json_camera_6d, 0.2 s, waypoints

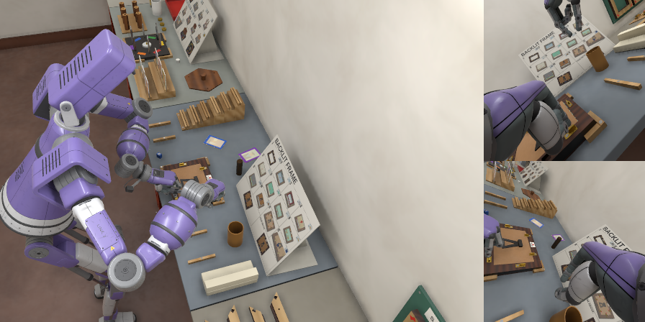R -104 140 1509, 0 62 79, 45 -70 55, 5, tips 15 32 125, 16 61 125, 6 43 74, -10 40 66. L -259 129 1684, 27 64 72, -96 23 16, 0, tips 21 -44 80, 18 -48 125, 6 -43 75, -10 -40 66. Base. Camera 1388, 4 -68 -73
{"right": {"position": [-0.104, 0.140, 1.509], "rotation": [-0.893, -0.356, 0.275, 0.450, -0.703, 0.551], "gripper": 0.005, "thumb": [0.015, 0.032, 0.125], "index": [0.016, 0.061, 0.125], "middle": [0.006, 0.043, 0.074], "ring": [-0.010, 0.040, 0.066]}, "left": {"position": [-0.259, 0.129, 1.684], "rotation": [0.064, 0.733, -0.677, -0.960, 0.230, 0.158], "gripper": 0.000, "thumb": [0.021, -0.044, 0.080], "index": [0.018, -0.048, 0.125], "middle": [0.006, -0.043, 0.075], "ring": [-0.010, -0.040, 0.066]}, "base": [0.000, 0.000, 0.000]}

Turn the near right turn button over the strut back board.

{"right": {"position": [-0.104, 0.140, 1.509], "rotation": [-0.893, -0.356, 0.275, 0.450, -0.702, 0.552], "gripper": 0.004, "thumb": [0.015, 0.032, 0.124], "index": [0.016, 0.061, 0.125], "middle": [0.006, 0.043, 0.074], "ring": [-0.010, 0.040, 0.066]}, "left": {"position": [-0.267, 0.139, 1.688], "rotation": [0.064, 0.734, -0.676, -0.961, 0.228, 0.156], "gripper": 0.000, "thumb": [0.021, -0.044, 0.080], "index": [0.018, -0.048, 0.125], "middle": [0.006, -0.043, 0.075], "ring": [-0.010, -0.040, 0.066]}, "base": [0.000, 0.000, 0.000]}
